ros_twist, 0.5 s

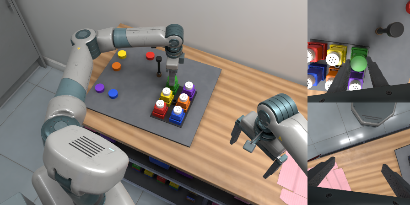R 509 -115 1098, 0 0 -100, 0 100 0, 128. L 611 387 899, 0 0 -100, 70 72 0, 42. Base. Camera 68 -253 1958, 31 46 -83, 81 -59 -2

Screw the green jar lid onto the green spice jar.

right_twist: {linear: {x: 0.000, y: 0.000, z: 0.000}, angular: {x: 0.00, y: 0.00, z: 0.00}}
right_gripper: {position: 0.128}
left_twist: {linear: {x: 0.000, y: 0.000, z: -0.001}, angular: {x: 0.01, y: 0.00, z: -2.14}}
left_gripper: {position: 0.038}
cmd_vel: {linear: {x: 0.000, y: 0.000}, angular: {z: 0.000}}
